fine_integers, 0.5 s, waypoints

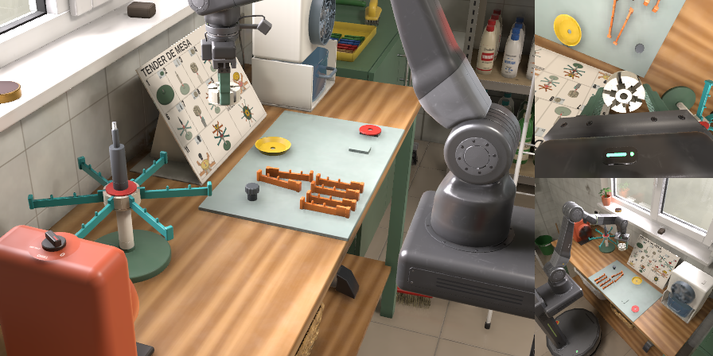R 609 -99 244, 1 -1 -100, -45 89 -1, 68. Base. Camera 2 1255 859, 31 -82 -49, -94 -35 1
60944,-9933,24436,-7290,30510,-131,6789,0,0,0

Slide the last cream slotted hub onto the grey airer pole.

64999,6954,31246,-11200,29283,0,5796,-5,-6,0
